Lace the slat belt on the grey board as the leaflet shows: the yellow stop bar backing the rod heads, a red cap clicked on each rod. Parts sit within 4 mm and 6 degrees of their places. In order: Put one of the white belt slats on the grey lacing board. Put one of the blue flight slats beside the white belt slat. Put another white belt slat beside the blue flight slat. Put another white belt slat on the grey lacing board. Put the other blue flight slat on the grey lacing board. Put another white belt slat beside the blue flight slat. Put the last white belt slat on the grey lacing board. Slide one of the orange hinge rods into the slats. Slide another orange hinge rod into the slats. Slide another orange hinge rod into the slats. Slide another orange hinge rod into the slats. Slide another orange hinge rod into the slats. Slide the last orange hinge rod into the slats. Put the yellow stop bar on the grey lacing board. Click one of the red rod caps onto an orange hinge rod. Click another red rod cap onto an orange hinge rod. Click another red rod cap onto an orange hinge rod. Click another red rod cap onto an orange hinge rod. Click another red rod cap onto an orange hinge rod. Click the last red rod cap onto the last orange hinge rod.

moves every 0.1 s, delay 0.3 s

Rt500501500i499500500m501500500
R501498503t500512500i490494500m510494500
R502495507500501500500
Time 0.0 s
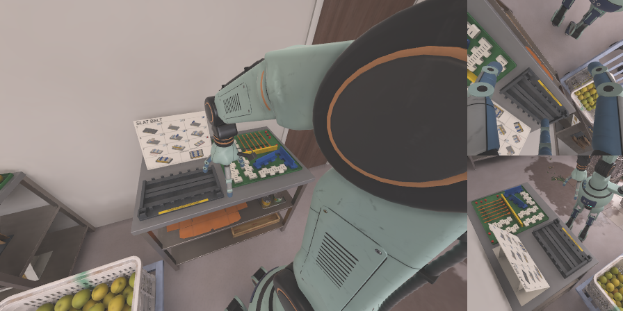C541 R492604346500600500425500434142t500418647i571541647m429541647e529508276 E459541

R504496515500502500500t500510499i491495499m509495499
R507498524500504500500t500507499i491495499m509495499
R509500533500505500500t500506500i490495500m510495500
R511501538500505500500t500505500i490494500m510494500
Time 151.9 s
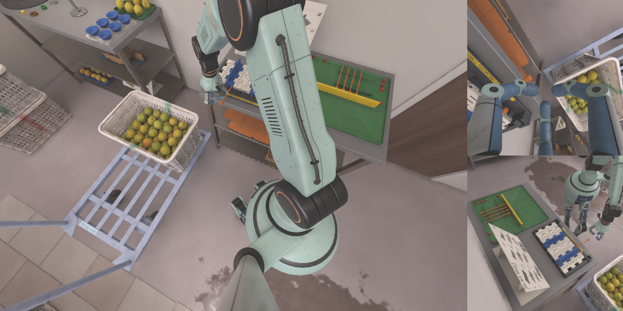C567 R476648388500600500400500491024t500480633i517510632m483510632e508531328 E466568

Rt500477513i523513515m477513515
Rt500458515i538522515m462522515
Rt500452508i544526507m455526507
Rt500465501i531518500m469518500
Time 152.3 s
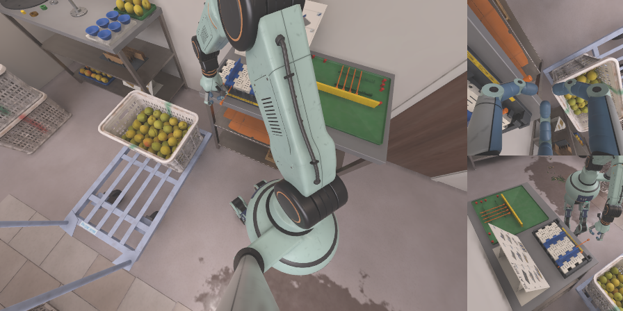C567 R476648388500600500400500491041t500471640i525514640m475514640e508531328 E466568

Rt500479497i518511497m482510497
Ri507504498
hold
hold
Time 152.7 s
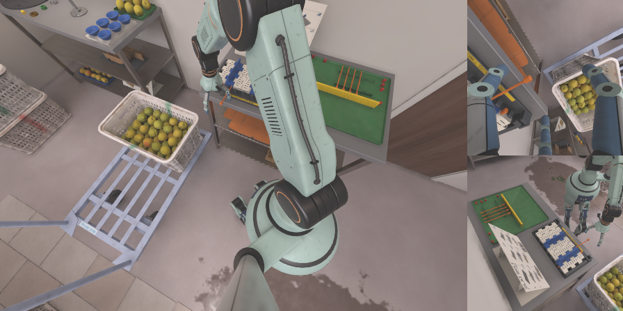C567 R476648388500600500400500492141t500422648i568539648m432539648e508531328 E466568

Rt500505501i495497500m505497500
R500501500t500514500i490494500m510494500
Rt500512500i490494500m510495500
Rt500509499i491495499m509495499
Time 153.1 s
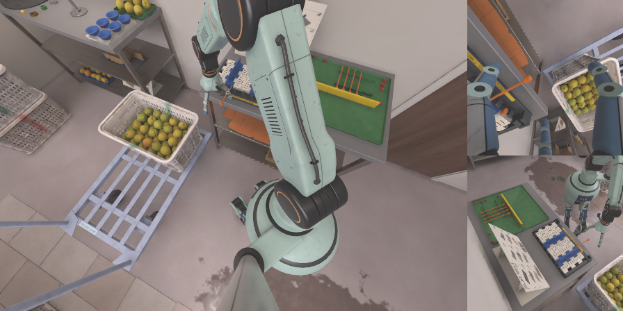C567 R476648388500600500400500492142t500420647i569540647m430540647e508531328 E466568

Rt500505499i491495499m509495499
Rt500504500i490494500m509495500
Rt500505500i489494500m510494500
Rt500507500i489494500m511494500
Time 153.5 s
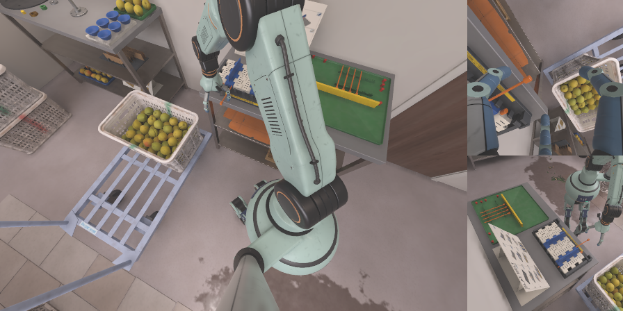C567 R476648388500600500400500492112t500435646i555532646m445532647e508531328 E466568

Rt500508500i489494500m510494500
Rt500509500i489494500m510494500
Rt500508500i490494500m510494500
Rt500508500i490494500m510494500
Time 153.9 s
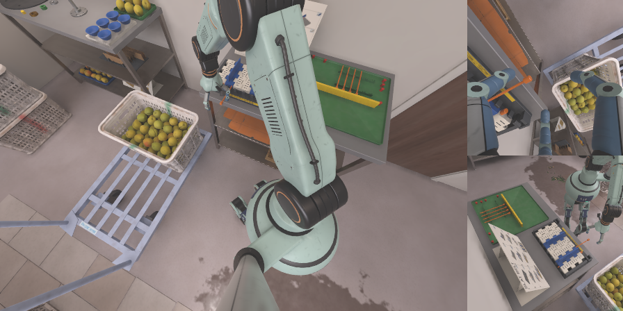C567 R476648388500600500400500492090t500441647i543525646m456526647e508531328 E466568

Rt500508500i490494500m510494500
Rt500512500i490494500m511494500
Rt500512500i490494500m511494500
Rt500512500i490494500m511494500
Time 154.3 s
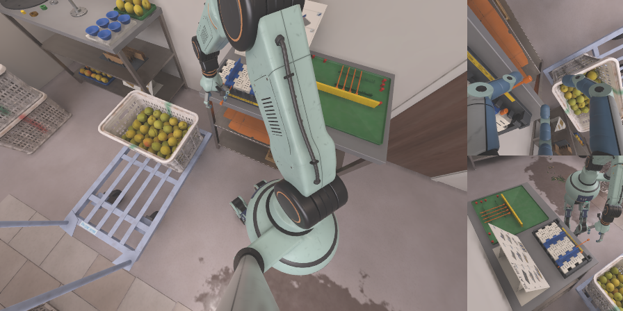C567 R476648388500600500400500492062t500453647i530517647m469518647e508531328 E466568

Rt500512500i491495500m510494500
Rt500512500i496497500m505497500
Rt500512500i497498500m504498500
Rt500501500i497498499m503498499
